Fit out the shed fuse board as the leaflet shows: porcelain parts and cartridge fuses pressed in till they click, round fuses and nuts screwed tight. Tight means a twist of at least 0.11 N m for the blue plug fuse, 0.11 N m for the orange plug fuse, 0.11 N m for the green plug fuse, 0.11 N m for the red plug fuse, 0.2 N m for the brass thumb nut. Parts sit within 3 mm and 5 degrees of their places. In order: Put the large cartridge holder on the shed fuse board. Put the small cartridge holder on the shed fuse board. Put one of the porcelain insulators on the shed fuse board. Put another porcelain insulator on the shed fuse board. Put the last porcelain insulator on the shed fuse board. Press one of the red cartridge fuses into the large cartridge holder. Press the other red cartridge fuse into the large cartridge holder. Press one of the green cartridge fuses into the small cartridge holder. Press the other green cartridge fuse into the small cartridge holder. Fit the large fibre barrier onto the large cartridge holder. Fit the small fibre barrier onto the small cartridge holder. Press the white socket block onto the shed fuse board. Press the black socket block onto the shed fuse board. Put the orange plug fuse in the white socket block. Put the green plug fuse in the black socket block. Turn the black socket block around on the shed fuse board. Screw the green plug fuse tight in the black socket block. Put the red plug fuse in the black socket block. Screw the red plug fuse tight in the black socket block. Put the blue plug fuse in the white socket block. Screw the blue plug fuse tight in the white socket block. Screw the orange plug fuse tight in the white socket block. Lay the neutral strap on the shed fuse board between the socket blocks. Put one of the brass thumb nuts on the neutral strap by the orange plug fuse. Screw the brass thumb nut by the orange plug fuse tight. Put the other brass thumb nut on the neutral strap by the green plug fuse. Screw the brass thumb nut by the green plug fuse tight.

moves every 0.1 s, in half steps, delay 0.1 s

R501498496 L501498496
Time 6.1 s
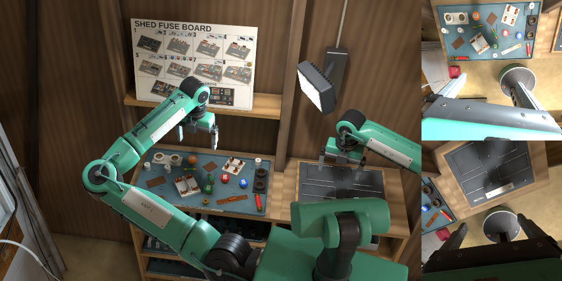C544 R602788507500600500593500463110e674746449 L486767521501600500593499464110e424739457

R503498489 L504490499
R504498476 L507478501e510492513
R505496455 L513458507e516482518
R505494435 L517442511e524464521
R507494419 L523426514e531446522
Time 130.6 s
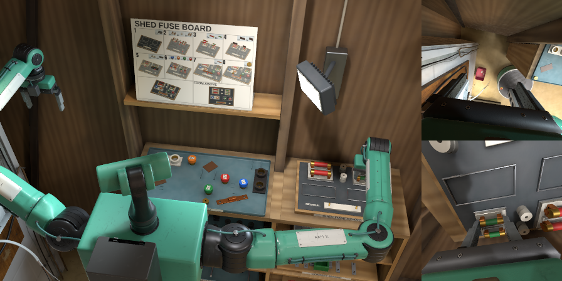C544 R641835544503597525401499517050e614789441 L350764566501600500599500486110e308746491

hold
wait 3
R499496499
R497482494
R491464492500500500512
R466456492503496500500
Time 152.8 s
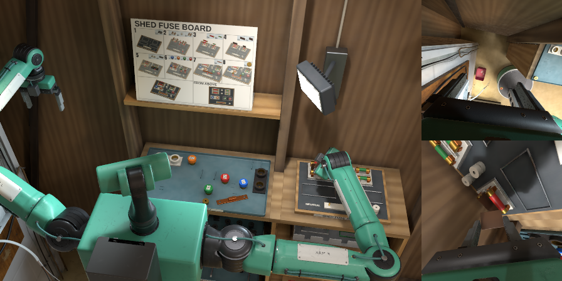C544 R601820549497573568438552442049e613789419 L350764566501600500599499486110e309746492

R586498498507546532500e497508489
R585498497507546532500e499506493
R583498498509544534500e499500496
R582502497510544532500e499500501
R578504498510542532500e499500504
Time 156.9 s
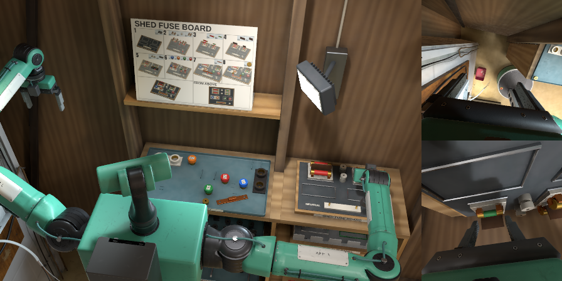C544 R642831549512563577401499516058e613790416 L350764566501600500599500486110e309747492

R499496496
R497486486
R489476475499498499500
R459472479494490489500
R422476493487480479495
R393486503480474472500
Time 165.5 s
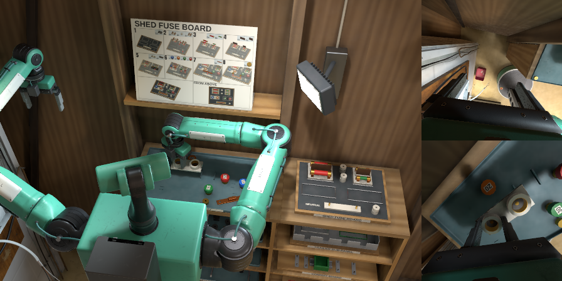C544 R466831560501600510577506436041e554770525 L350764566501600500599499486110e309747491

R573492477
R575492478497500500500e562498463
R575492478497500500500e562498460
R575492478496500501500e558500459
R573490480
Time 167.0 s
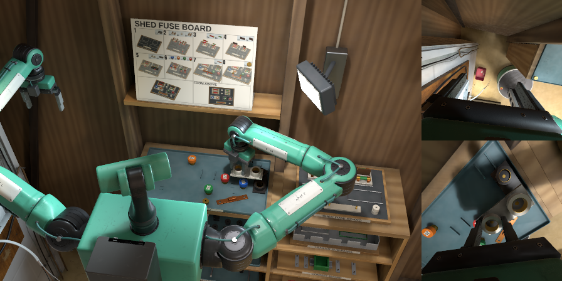C544 R524827547499600502577502436041e598773488 L350764566501600500599499486110e309747491

R575492484
R575492484499500499500
R575494484
R576494483499500499500
R578494484e521508448
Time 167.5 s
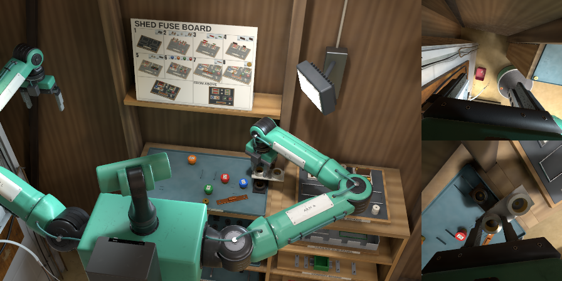C544 R544825543499600502577502436041e606776473 L350764566501600500599499486110e309747491

R582492483e519502443
R596492480
R612494475
R619502477
R613510477
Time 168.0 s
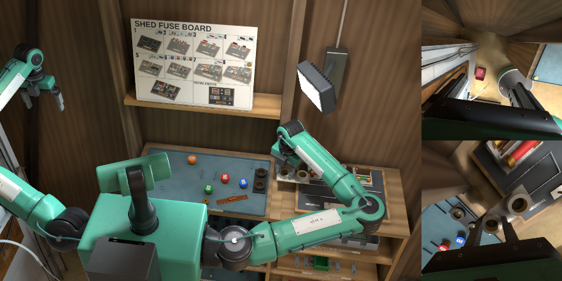C544 R568824538499600501577502436041e612779456 L350764566501600500599499486110e309747491

R590524482499500499500
R568536488
R538538496
R518532498
R504518501
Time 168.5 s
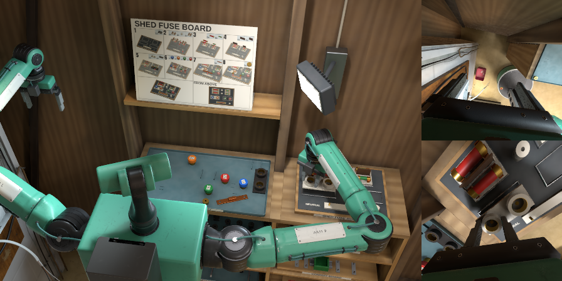C544 R589831535499600500577501436041e614784445 L350764566501600500599499486110e309747492

hold
hold
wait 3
R497496497
hold
hold
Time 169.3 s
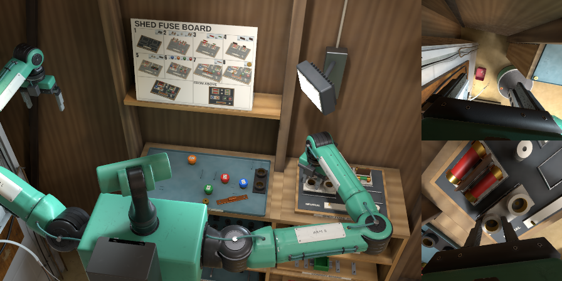C544 R590834535499600501577501436041e614784445 L350764566501600500599500486110e309747492

hold
R500502497
R499508496497500500500
R499512496
R500510497
R500510497
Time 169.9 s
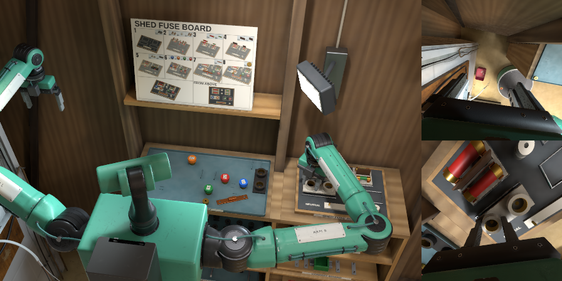C544 R589836535499600499577500436041e614785445 L350764566501600500599499486110e309747492

R500510497
R500514497501500501500
R499516499
R499518499501500504500
R499526499501500507500
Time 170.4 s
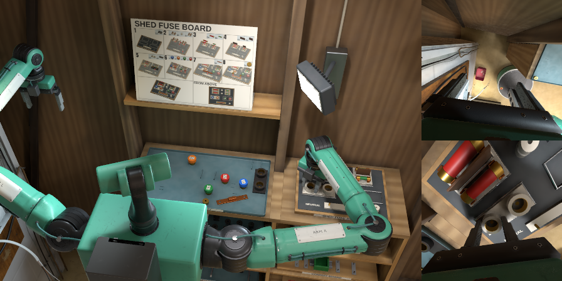C544 R590839535499600500577501436041e614785445 L350764566501600500599499486110e309747492

hold
hold
R499514499500500503500
R499504499499500499500
R499500499e499492504
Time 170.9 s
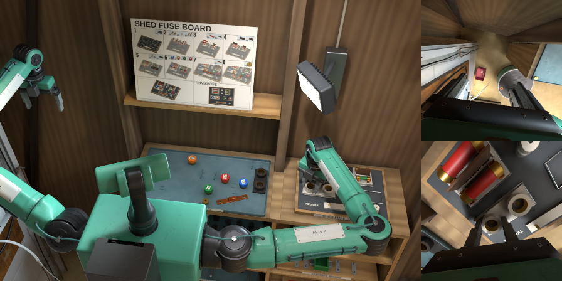C544 R590839535498600500577502436042e614785445 L350764566501600500599499486110e309747492

hold
hold
hold
R499498499
hold
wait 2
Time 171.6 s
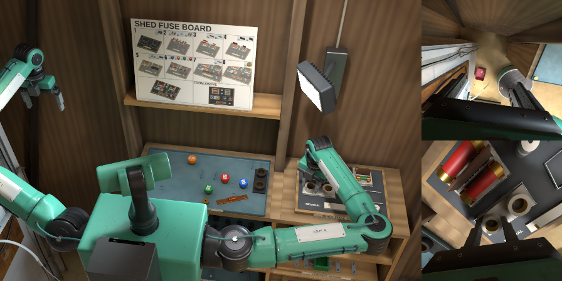C544 R590839535498600500577501436041e614784445 L350764566501600500599500486110e309746492

R499498499500500500510
R499498499500500500508
hold
hold
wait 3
R500486500
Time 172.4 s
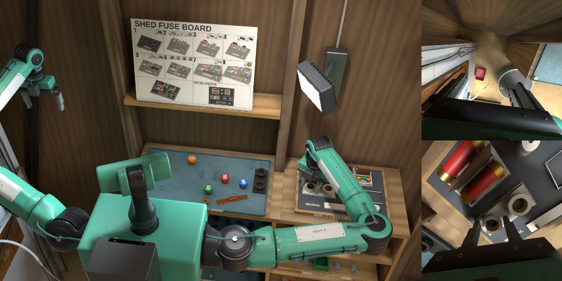C544 R589839535498600500577501436049e614784445 L350764566501600500599499486110e309746492

R500468500
R484452502501510499500
R465446502501526499503
R434452507500540500500
R405466510499548499500
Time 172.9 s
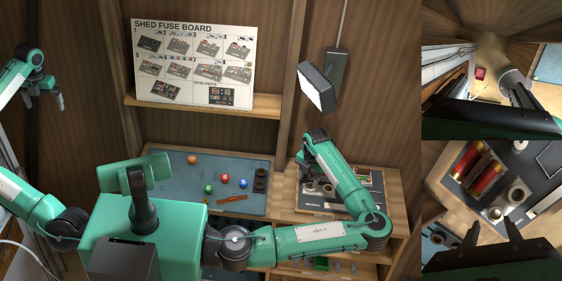C544 R585829536499600500569501427052e614783446 L350764566501600500599500486110e309746492

R387482515499550499500
R383494513500550500500e483476568
R393504512500546500500e482480567
R405510510500540500500e481488565
R419524508501534501500e482496555
